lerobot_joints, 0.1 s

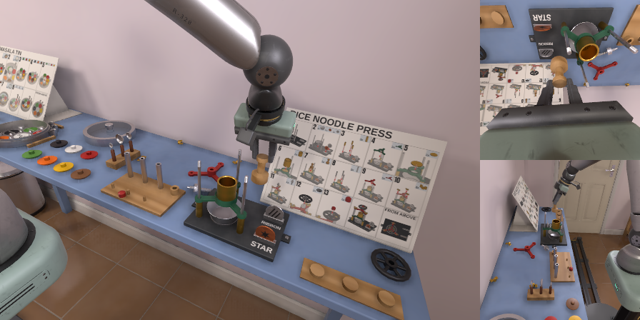R joints 53 21 -1 101 26 49 105, 420 -395 227, 39 3 -92, -9 100 -1, 26. Torso joints 517. Base. Camera -41 -518 490, 80 31 -51, 41 -91 9
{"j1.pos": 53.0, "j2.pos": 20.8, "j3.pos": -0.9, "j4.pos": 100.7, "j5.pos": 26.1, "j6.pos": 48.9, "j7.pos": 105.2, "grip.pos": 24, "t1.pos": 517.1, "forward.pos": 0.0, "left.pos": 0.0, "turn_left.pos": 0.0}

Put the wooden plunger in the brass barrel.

{"j1.pos": 52.9, "j2.pos": 16.0, "j3.pos": 1.4, "j4.pos": 107.8, "j5.pos": 28.0, "j6.pos": 49.0, "j7.pos": 98.5, "grip.pos": 1, "t1.pos": 517.1, "forward.pos": 0.0, "left.pos": 0.0, "turn_left.pos": 0.0}
